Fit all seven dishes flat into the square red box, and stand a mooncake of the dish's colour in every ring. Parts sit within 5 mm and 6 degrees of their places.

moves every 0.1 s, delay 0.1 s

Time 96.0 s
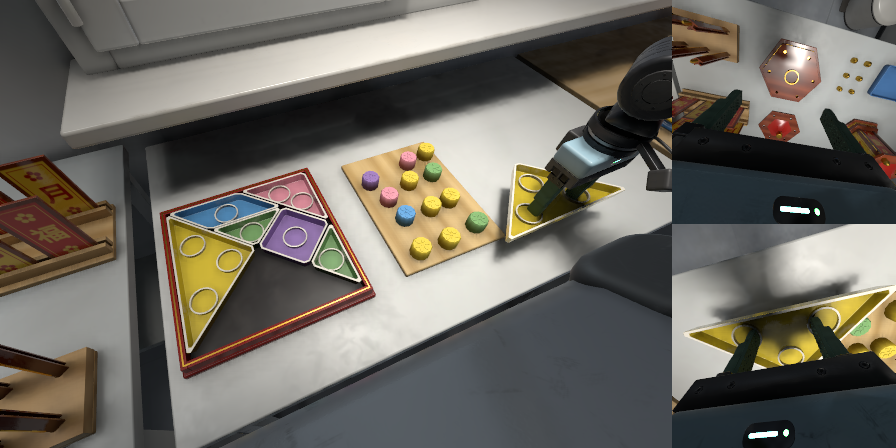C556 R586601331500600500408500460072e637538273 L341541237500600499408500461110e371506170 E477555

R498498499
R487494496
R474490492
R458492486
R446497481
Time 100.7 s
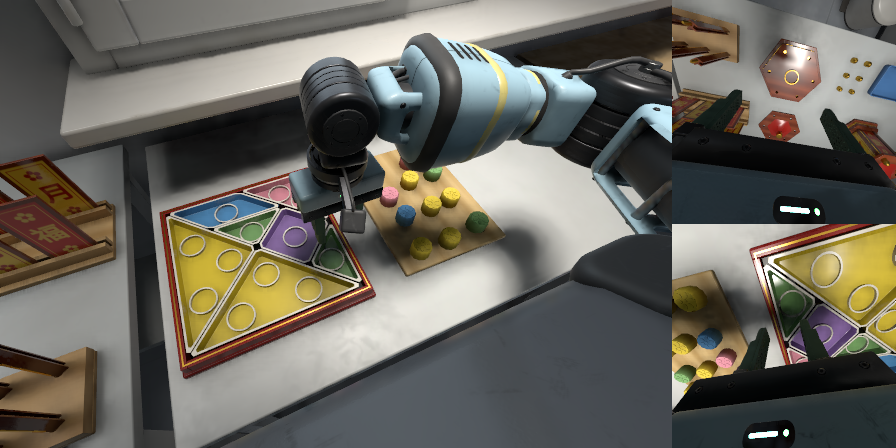C556 R498601318500600499408499460044e575553323 L341541237500600500408500461110e371506170 E477555

R539501542e534492491
R536502539
R529504531
R520505521
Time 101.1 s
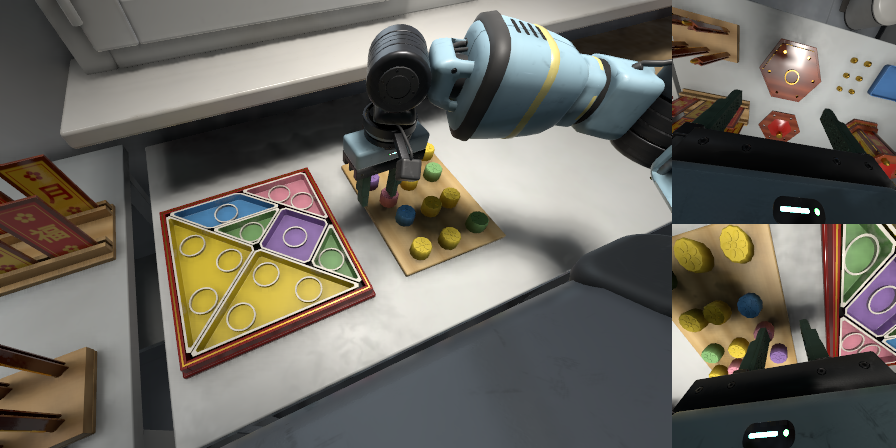C556 R514601336500600499408499460044e590551319 L341541237500600500408500461110e371506170 E477555

R510504511
hold
hold
hold
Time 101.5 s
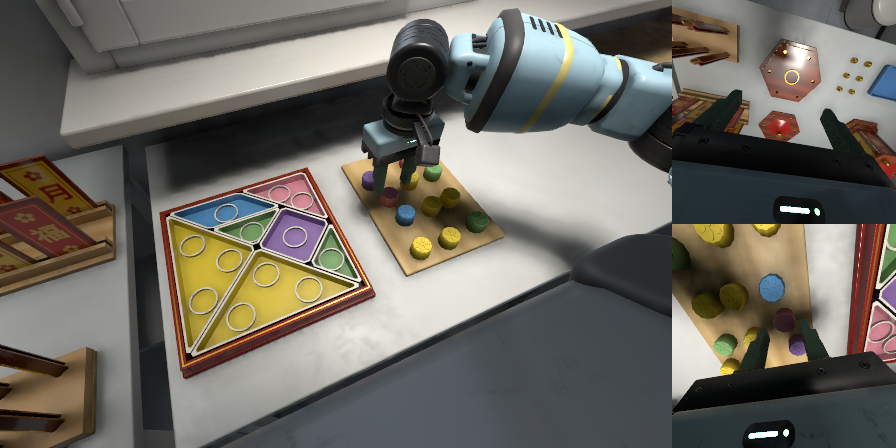C556 R520603342500600499408499460044e593551318 L341541237500600500408500461110e371506170 E477555

hold
R499505499501500500500
R499511498
R500513498
R500511499
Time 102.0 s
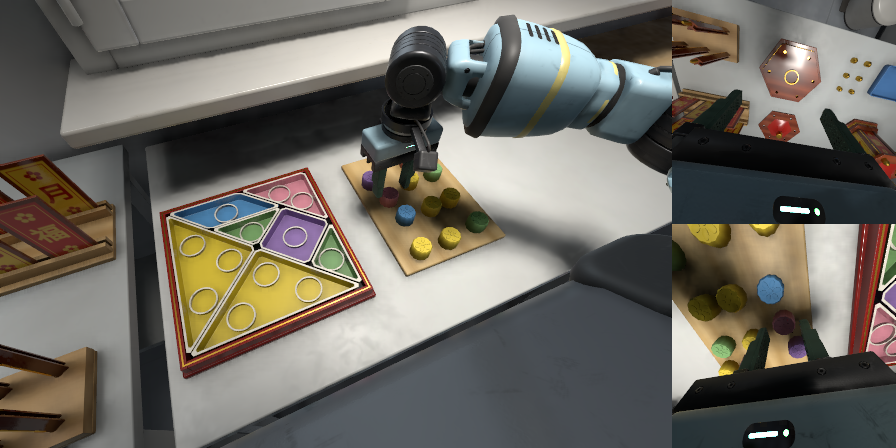C556 R520605342500600500408500460044e593552318 L341541237500600499408500461110e371506170 E477555

R500507500
R500504500
hold
hold
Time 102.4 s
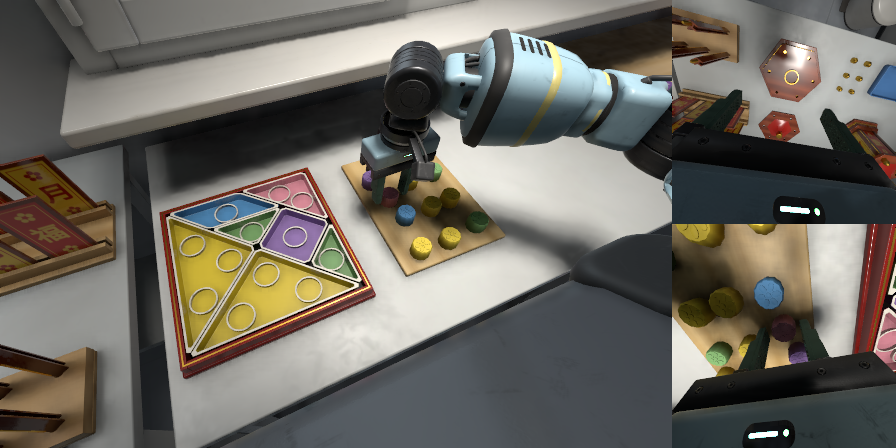C556 R520609342500600500408500460044e593554317 L341541237500600499408500461110e371506170 E477555

R500499500500500499497
hold
R500500500500500500497
hold
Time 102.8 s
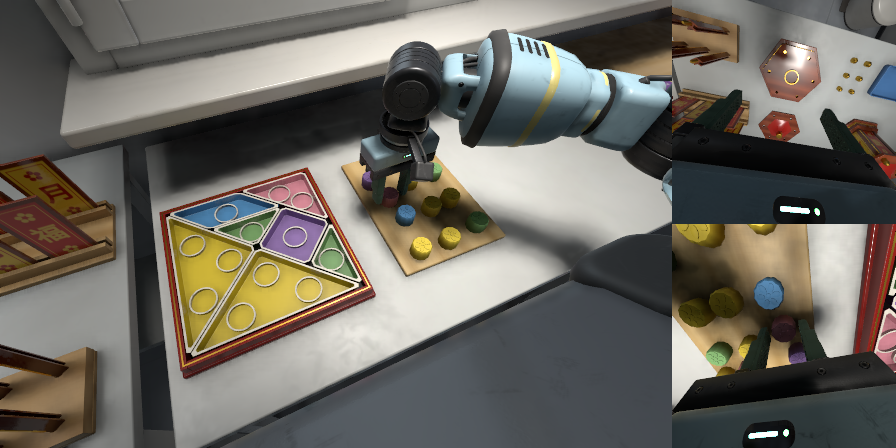C556 R520608342501600500408501460041e593554318 L341541237500600499408500461110e371506170 E477555

R500500500500500500497
hold
R500500500500500500497
hold
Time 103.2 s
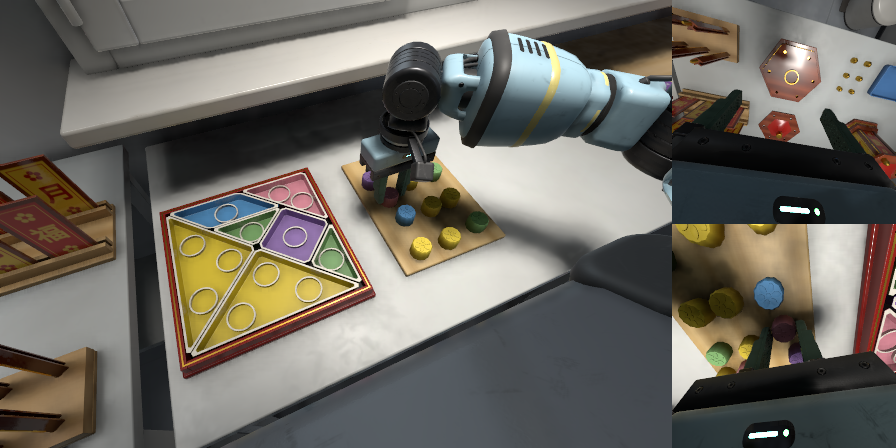C556 R520609342500600500408500460034e593554317 L341541237500600499408500461110e371506170 E477555

R500500500
hold
hold
R500486500
R496473500
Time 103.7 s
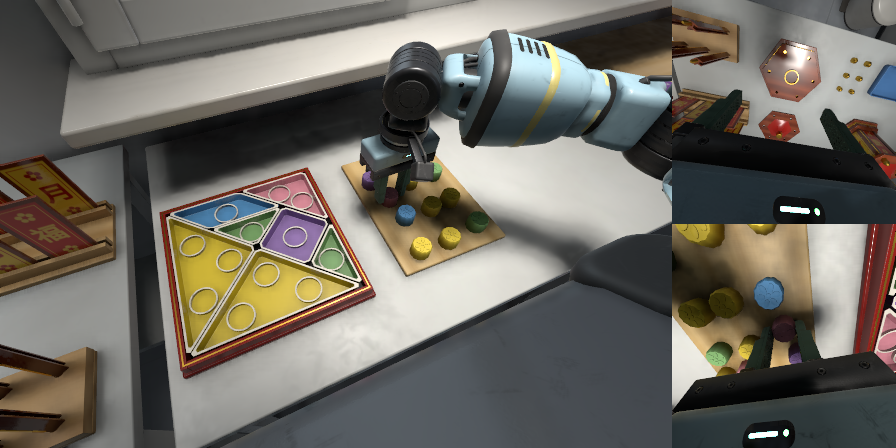C556 R520608342501600500408500460032e593554317 L341541237500600499408500461110e371506170 E477555

R479470500e482487509
R460476498e465489514
R447486498
R442496498
